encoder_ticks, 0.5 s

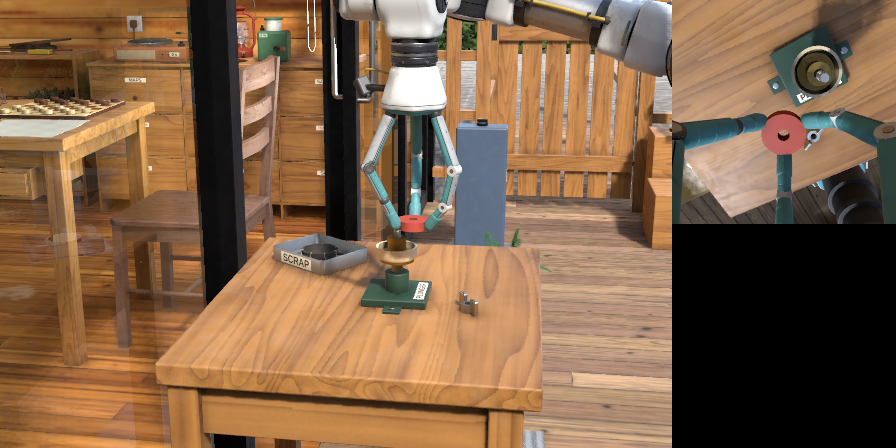R joints 112 20 -93 102 -76 89 45, 440 50 952, 0 0 -100, -81 -59 0, 35, tips 0 -24 199, 21 12 199, -20 12 199. Torso joints 260. Camera 223 1270 1296, 25 -93 -27, -97 -25 -2
3318,2280,990,3206,1182,3063,2558,35,0,-24,199,21,12,199,-20,12,199,260

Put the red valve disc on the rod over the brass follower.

3312,2363,989,3199,1172,3085,2470,21,0,-16,196,7,6,195,-7,3,194,260
